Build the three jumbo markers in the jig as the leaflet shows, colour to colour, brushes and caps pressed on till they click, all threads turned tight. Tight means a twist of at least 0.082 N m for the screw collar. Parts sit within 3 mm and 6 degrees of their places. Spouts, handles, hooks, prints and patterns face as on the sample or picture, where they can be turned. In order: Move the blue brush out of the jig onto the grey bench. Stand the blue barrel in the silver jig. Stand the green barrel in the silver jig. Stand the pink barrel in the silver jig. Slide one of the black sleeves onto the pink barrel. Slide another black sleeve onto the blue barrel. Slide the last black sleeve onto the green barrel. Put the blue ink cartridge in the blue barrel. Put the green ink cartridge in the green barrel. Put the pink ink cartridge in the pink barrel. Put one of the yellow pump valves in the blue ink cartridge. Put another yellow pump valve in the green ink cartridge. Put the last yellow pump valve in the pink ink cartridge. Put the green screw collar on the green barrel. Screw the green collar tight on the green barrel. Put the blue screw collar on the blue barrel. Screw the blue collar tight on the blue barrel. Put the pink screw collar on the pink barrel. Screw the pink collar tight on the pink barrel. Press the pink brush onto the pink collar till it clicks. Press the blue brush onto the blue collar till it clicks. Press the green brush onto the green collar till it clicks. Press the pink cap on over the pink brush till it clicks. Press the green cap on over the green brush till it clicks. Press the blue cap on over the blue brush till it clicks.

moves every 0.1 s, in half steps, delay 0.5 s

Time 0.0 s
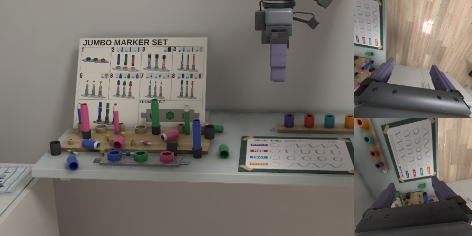C520 R565603614500600500485500401094e629516645 L548577525500600500485500401094e555483451

hold
R500494500 L500494500
R500480500e500482500 L500480500e500482500
R500464500e500464500 L500464500e500464500
R499454502e500456500 L499454502e503456499
R500454500e501456498 L500454500e503458499
R500456500e501458498 L500456500e501460498
R500464500e499462502 L500464500e497462501
R500480500e497470503 L500480500e494468504
Re497488503
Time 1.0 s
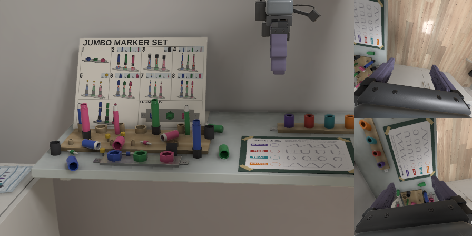C520 R565597614500600500486500401094e629511645 L548571525500600500485500401094e556479450

hold
R501498498
hold
hold
B501501499
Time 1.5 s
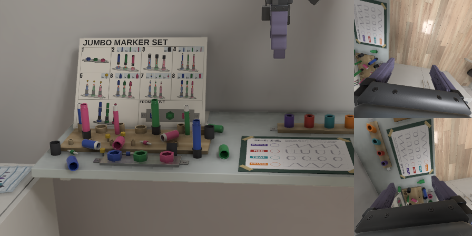C520 R565588614500600500485500401094e629501645 L548562525500600500485500401094e556468451

B503504494
B507508487
B511512480
B514517474
B517521468
B521524462
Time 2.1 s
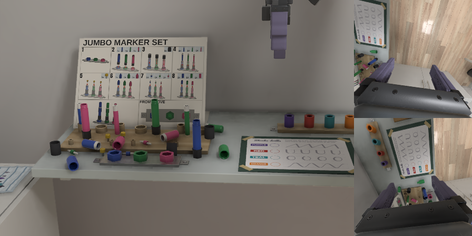C520 R565588614500600500485500401094e629501645 L548562525500600500485500401094e555468451

B525528456
B528531451
B530534446
B533537441
B536539436
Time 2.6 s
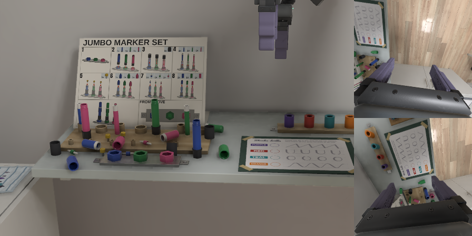C520 R566588612500600500478500402094e633501638 L543562525500600500478500402094e543468450

B539541433
B541544429
B542546426
B544547423
B546548421
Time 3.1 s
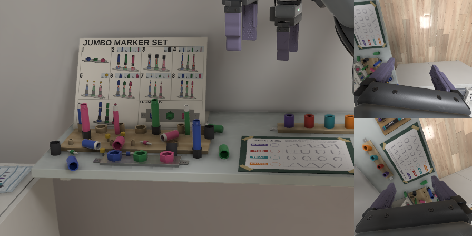C520 R570588607500600500458500409094e640501620 L529562527500600500458500409094e515468453

B547549420
B547549419
B547549418
B548550417
B547550418
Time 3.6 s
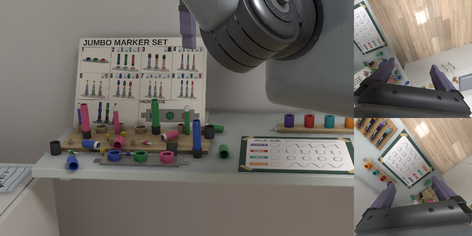C520 R572588600500600500435500424094e643501592 L511562534500600500435500424094e477468467

B546549420
R502500501 B545548422
B544547423
B543545426
B541543430
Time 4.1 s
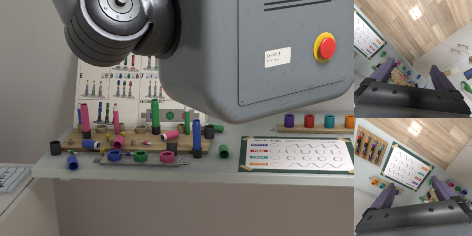C520 R572588591500600500414500449094e638501561 L493562548500600500414500449094e440468495

B538541433
B536539436
B533537441
B530534446
B527530452
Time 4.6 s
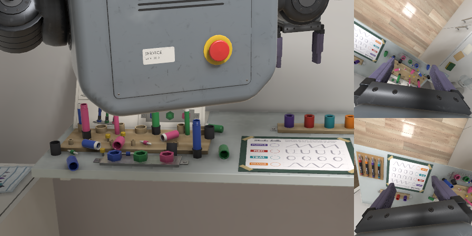C520 R570588583500600500403500477094e623501535 L482562565500600500403500477094e415468531

B524527457
B521524463
B517520468
B514516474
B510512481
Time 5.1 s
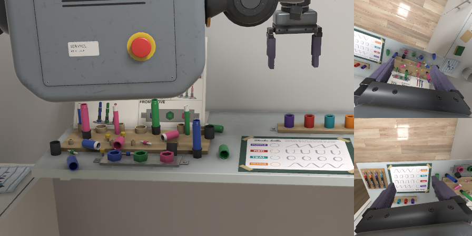C520 R567588578500600500400500499094e607501518 L477562580500600500400500499094e404468564

B506508488
B503504494
hold
hold
hold
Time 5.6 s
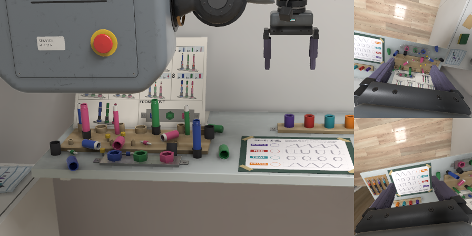C520 R564588575500600500401500515094e596501510 L476562591500600500401500515094e401468584

hold
hold
hold
L499500502498494499500
L500500504498488499500
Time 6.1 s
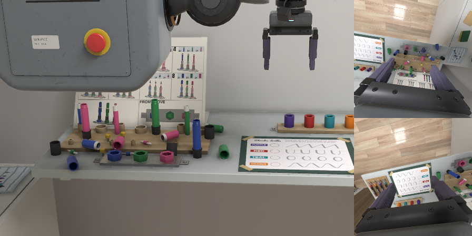C520 R564588574500600500401500517094e594501509 L475562593500600500401500517094e401468587

L500500509497482497500
L500500513495474496500
L500498515494466495500
L498500519492460494500e479514517
L496500522489454495500e476516520
L495502526486446496500e473522525
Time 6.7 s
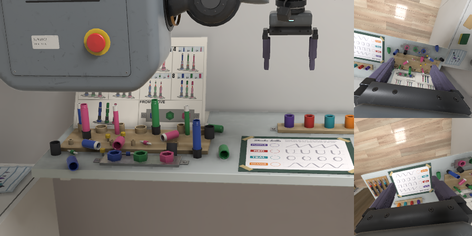C520 R564588574500600500401500517094e594501509 L475562593501600499401501511094e401469588

L493504530485440495500e470526526
L492506532482436496500e466530526
L488508536481430498500e465534528
L484512539478426501500e462538529
L482516540475422502500e461540528
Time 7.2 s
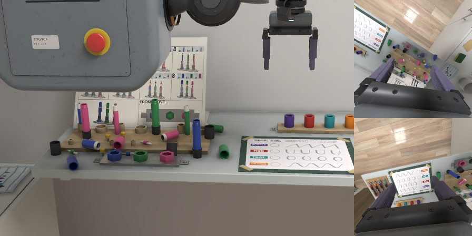C520 R564588574500600500401500517094e594501509 L475562599507599492404505472094e395473593

L478520543474418504500e458542525
L473524545471416506500e457544522
L468528545468414507500e455548521
L467532544466414511500e454550519
L463536542466414513500e456550515
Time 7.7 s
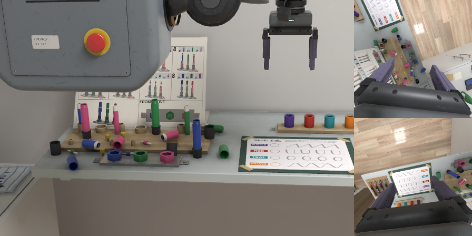C520 R564588574500600500401500517094e594501509 L472564607517597483436497423094e386482601

L457542542463414514500e457550511
L453544540462414516500e455550508
L451548535461416517500e456550504
L448550531459418518500e458548501
L447550529459422518500e460544497
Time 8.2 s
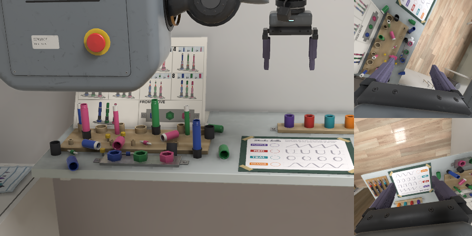C520 R564588574500600500401500517094e594501509 L463572621530591473521466409094e374494607

L447550524460426519500
L448552518461430522500
L448552513462434520500e467538491
L448548512465440519500e467532489
L450544508467444518500e470532488
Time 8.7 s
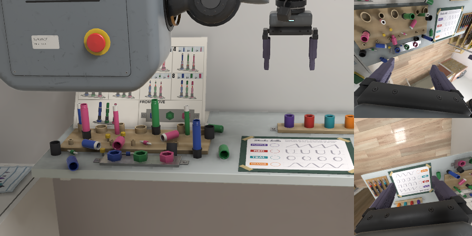C520 R564588574500600500401500517094e594501509 L449585631541585467582450471094e361509609

L455540506470450517500e476526489
L459538503473456516500e478522490
L465534499476462513500e483522490
L470528499480468511500e483518490
L474522499484474510500
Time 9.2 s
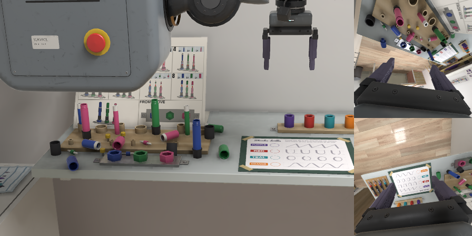C520 R564588574500600500401500517094e594501509 L435599635547581465585470543094e351520607

L480516500488482508500
L489510499494488504500
L496504500497494503500
hold
L500500500
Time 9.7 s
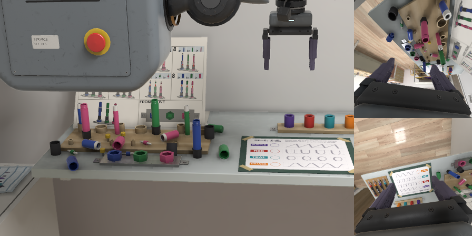C520 R564588574500600500401500517094e594501509 L424609636550579464564494577094e345527604

hold
L500500500
hold
hold
R500502500500498504500
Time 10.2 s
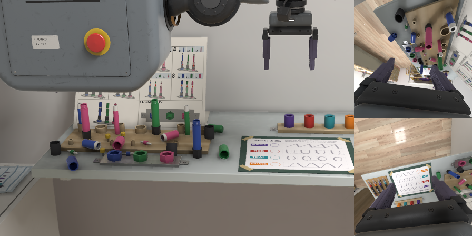C520 R564588574500600500401500517094e594501509 L422610636550579464558500582094e344528603

R501506503501498507500
R501508503502496510500e506516487
R500508504503494512500
R497510505504494515500
R495514506503490517500
R494516508505488518500
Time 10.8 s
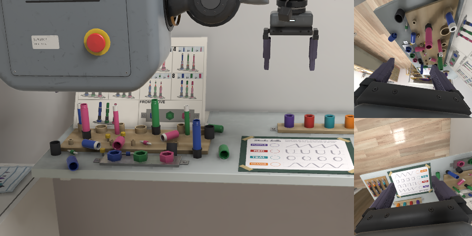C520 R564588574498600500401498516094e594501509 L422611636550579464558500582094e344528603

R491518511508486521500
R486522516511484525500e510550487
R480524519512480526500e511560494
R474524523512476526500e514564504
R470524528514474526500e509560513
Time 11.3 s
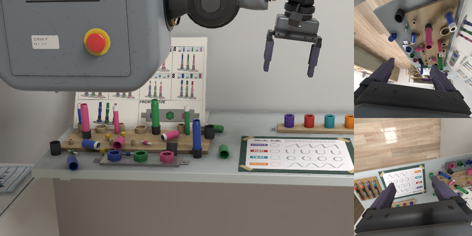C520 R563591576484599503402484509094e597509505 L422611636550579464558500582094e344528603

R463526532517472525500e510562518
R457526535519470526500e506562525
R453522540521466525500e506558531
R449524540524464524500e503552541
R443518542526462521500e501540551
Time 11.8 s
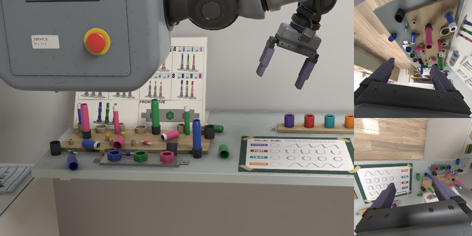C520 R558597581460591507409461487094e600523503 L422610636550579464558500582094e344528603

R444518540525460518500e497538560
R443516542526458516500e493530567
R442516540526460514500e491520567
R448514538528460511500e490512570
R452514533527460508500e486504568
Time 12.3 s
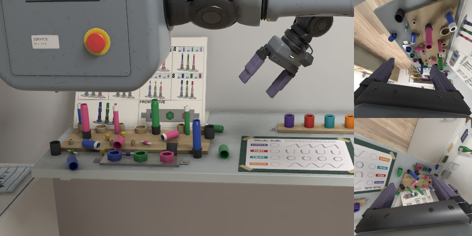C520 R545604592436577507431447451094e601540512 L422610636550579464558500582094e344528603

R458510534526460505500e484494574
R465510532525460503500e480486572
R473508530524464500500e483478567
R481508527523466497500e480472557
R490506526522468495500e478468552
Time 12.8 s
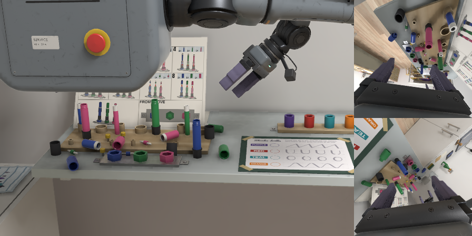C520 R529608603425566497465457417094e599547530 L422610636550579464558500582094e344528603

R496504527522470495500e480464548
R502502525520472494500e479464541
R508500521517474492500e481466537
R511500520515478491500e481466531
R511498518512482492500e484468526
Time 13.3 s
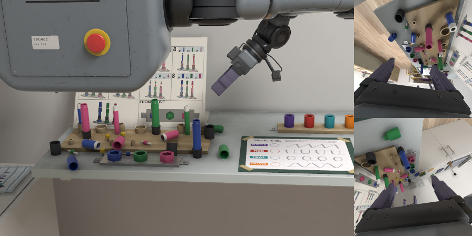C520 R521611611428568486499478402094e594543549 L422611636550579464558500582094e344528603

R512496517511486494500e485470517
R511498514509488495500e489476515
R511498509506490496500
R506498505503494497500
R503498503
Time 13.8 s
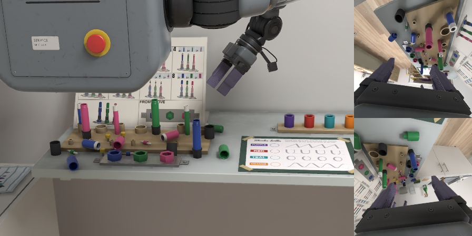C520 R523611617437575481523495403094e588533560 L422610636550579464558500582094e344528603

R502500501501500498500
R500500500
hold
hold
hold
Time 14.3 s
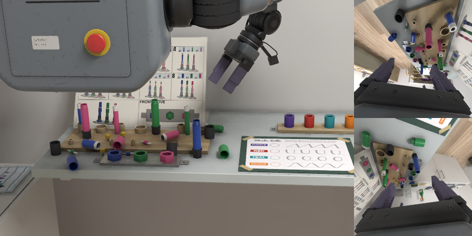C520 R525611620441578480532500405094e585528564 L422610636550579464558500582094e344528603

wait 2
R481508498497502501460
R459518494496506500460
R431528492496510500460
R412532490494516499500
R402534488491518500500e485532519
R399534489491516500500e478532529
